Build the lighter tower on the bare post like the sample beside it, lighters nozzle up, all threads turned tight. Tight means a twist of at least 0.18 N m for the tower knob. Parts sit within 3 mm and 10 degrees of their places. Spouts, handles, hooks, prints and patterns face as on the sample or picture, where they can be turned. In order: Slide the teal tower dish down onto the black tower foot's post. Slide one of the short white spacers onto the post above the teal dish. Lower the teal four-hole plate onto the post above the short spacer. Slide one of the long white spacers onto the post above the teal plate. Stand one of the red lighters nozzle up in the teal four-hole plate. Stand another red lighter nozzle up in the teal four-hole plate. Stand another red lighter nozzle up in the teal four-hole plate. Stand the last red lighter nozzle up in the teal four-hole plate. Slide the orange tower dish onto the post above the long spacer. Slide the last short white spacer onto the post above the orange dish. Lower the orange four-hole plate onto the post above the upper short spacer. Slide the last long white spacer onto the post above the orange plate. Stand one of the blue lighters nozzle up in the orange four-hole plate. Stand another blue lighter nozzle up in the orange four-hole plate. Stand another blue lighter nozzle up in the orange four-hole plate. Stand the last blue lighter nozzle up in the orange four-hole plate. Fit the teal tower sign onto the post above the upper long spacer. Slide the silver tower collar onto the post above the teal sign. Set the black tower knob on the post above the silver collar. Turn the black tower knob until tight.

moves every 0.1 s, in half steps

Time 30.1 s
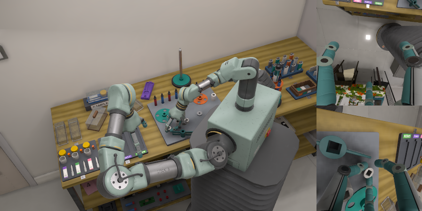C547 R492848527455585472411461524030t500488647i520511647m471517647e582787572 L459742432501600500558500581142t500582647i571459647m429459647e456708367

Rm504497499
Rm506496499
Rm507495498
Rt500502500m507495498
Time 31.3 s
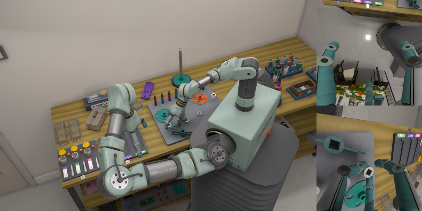C547 R492842528455585472411461525028t500487647i520511647m473516646e582784573 L459742432501600500558500581142t500582647i571459647m429459647e456708367

R510434549499526488500
R511444563499534484500
R513450573499540482500
R513452575499542482500
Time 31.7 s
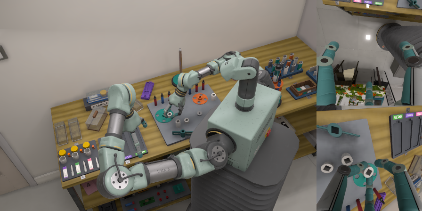C547 R494830540459589482416471545028t500487647i520511647m473516646e583774578 L459742432501600500558500581142t500582647i571459647m429459647e456708367

R515452575501542484500
R513452575501542486500
R513452575503542488500
R513452575503542488500
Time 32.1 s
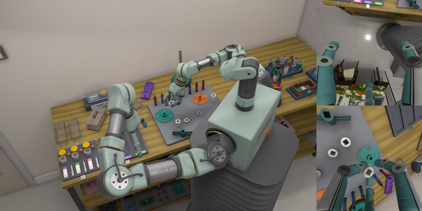C547 R496822554464593493428477566028t500487647i520511647m473516646e584766581 L459742432501600500558500581142t500582647i571459647m429459647e456708367

R515452575503542488500
R515452575503544490500
R514454577505544492500
R514454577505544492500
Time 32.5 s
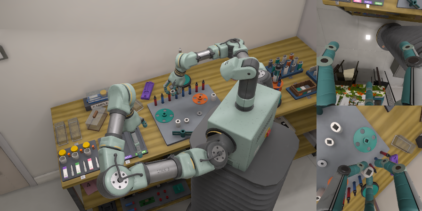C547 R498814569469595504448480583028t500487647i520511647m473516646e585758583 L459742432501600500558500581142t500582647i571459647m429459647e456708367

R514454577506544494500
R515452575506544494500
R515454575506544496500
R515452575506544496500
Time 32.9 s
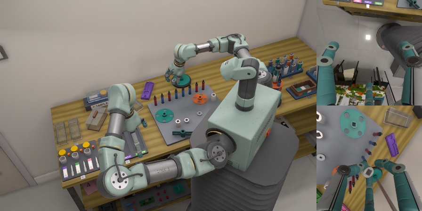C547 R501806583475596515472478593028t500487647i520511647m473516646e585751585 L459742432501600500558500581142t500582647i571459647m429459647e456708367

R516454577508544499500
R516452577510542501500
R516454577510542503500
R516452577510544503500
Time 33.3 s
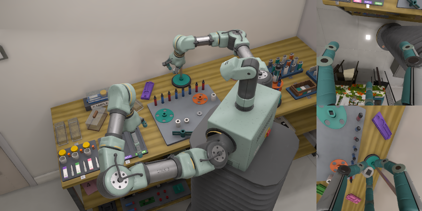C547 R503797598480594526498473596028t500487647i520511647m473516646e586746585 L459742432501600500558500581142t500582647i571459647m429459647e456708367

R518452578512544505500
R518452578512542505500
R518452578512542507500
R516452577512542507500
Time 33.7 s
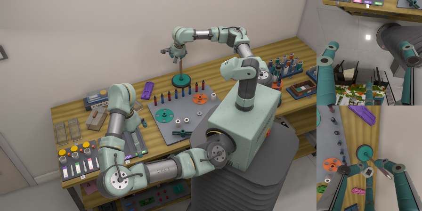C547 R506789613486592537525467591028t500487647i520511647m473516646e585741585 L459742432501600500558500581142t500582647i571459647m429459647e456708367

R518452578513542509500
R519452576515542509500
R519452576515540511500
R517458571515538511500
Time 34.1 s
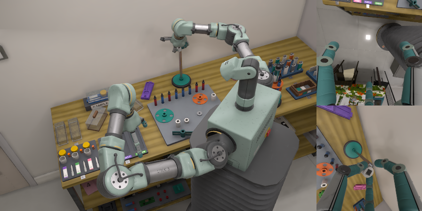C547 R509781628491587548550462578028t500487647i520511647m473516646e584738585 L459742432501600500558500581142t500582647i571459647m429459647e456708366

R514480555511530509500
R512502535508520507500
R507512517
hold
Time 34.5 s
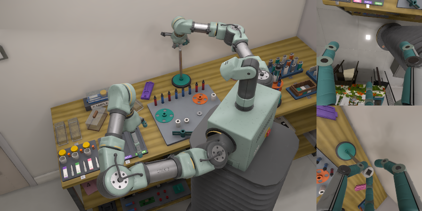C547 R511781635494585552560461570028t500487647i520511647m473516646e582738585 L459742432501600500558500581142t500582647i571459647m429459647e456708366

R502500498502500500500
hold
hold
R502504496501502510500
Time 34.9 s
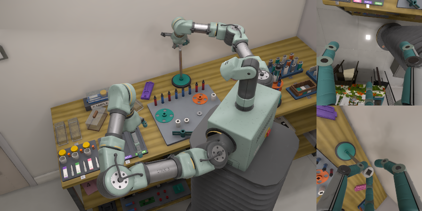C547 R511781635494585553560461570028t500487647i520511647m473516646e582738585 L459741432501600500558500581142t500582647i571459647m429459647e456708366

R502512494503504518500
R504518496503504518500
R502520496
R502522498
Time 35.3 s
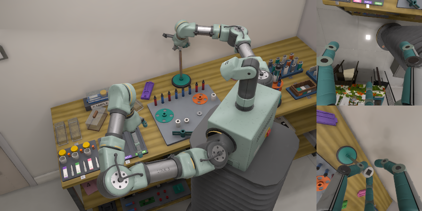C547 R511785634487583554565466568028t500487647i520511647m473516646e587741586 L460741432501600500558500581142t500582647i571459647m429459647e456708366

R500522498
R500522498
R502520496
R502512496
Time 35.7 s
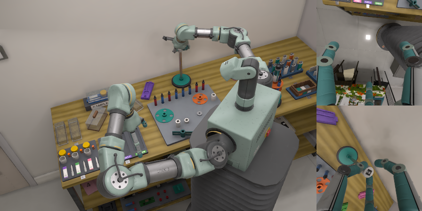C547 R511789634488583554565466568028t500487647i520511647m473516646e587743586 L459742432501600500558500581142t500582647i571459647m429459647e456708367

hold
hold
hold
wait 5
R502520496
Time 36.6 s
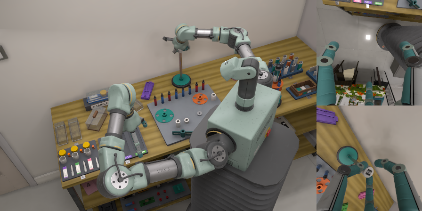C547 R511790634487583554565466568028t500487647i520511647m473516646e587743586 L459741432501600500558500581142t500582647i571459647m429459647e456708366

R502546496500500498500
R500576496
R500592498500500496500
R500604498
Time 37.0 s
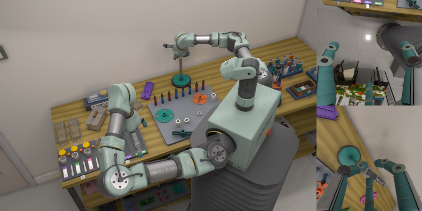C547 R511804634489584554564464568028t500487647i520511647m473516646e586749585 L459741432501600500558500581142t500582647i571459647m429459647e456708367

R502606498e487546491
R502606498e483544491
R500604496
R502606496
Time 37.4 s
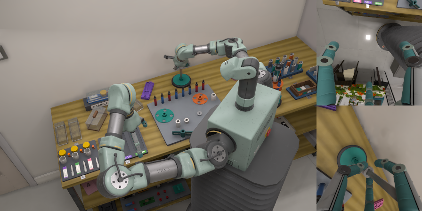C547 R511824634490584554564464568028t500487647i520511647m473516646e584757583 L459742432501600500558500581142t500582647i571459647m429459647e456708366

R502602496
R502590498
R500572498
R500550498
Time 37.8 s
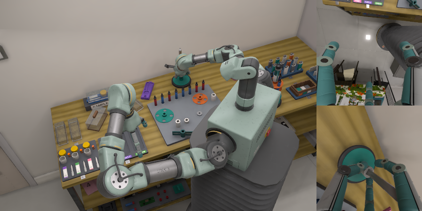C547 R511840634490584554564464568028t500487647i520511647m473516646e580766581 L459742432501600500558500581142t500582647i571459647m429459647e456708366

R502532496
R502514496
hold
hold
hold
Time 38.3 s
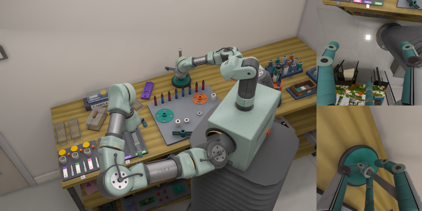C547 R511844634489583554564464568028t500488647i520511647m473516646e579768580 L459741432501600500558500581142t500582647i571459647m429459647e456708366

Rt500501499m489506500
Rt500502499
Rm489506500
Rm495503500
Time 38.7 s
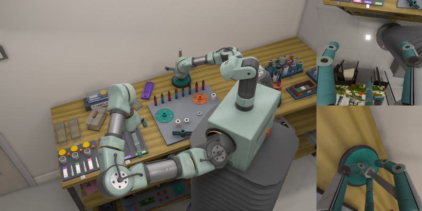C547 R511844634489583554564464568035t500489646i520511647m463522646e579769580 L459742432501600500558500581142t500582647i571459647m429459647e456708366

R502496500t500499500m501500500
hold
hold
Rm502499500
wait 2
R501476484
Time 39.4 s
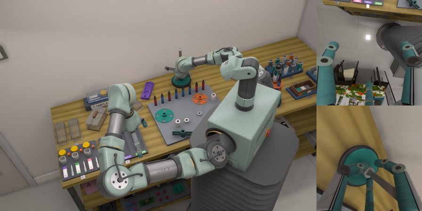C547 R511844634489583554564464568035t500488646i520511647m465521646e579768580 L459742432501600500558500581142t500582647i571459647m429459647e456708366

R500452468
R502424450e523460516
R497412436500496500500m499500500
R475414428498484498500
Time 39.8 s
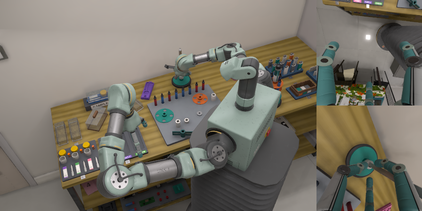C547 R510833626489583554564464568034t500488646i520511647m465521646e584763582 L459741432501600500558500581142t500582647i571459647m429459647e456708366

R450430422494472496500
R428446419494462494500
R424458414494458494500
R433470407496458494500
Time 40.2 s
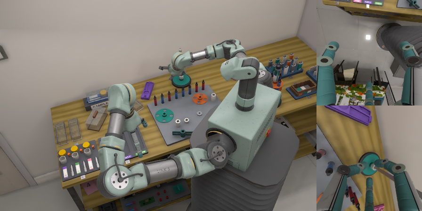C547 R499822612481585549547465581035t500488646i520511647m465521646e580759583 L459742432501600500558500581142t500582647i571459647m429459647e456708367

R447482398496458496500
R468498387496456496500e480500497
R483510380498456498500
R495520377500458498500
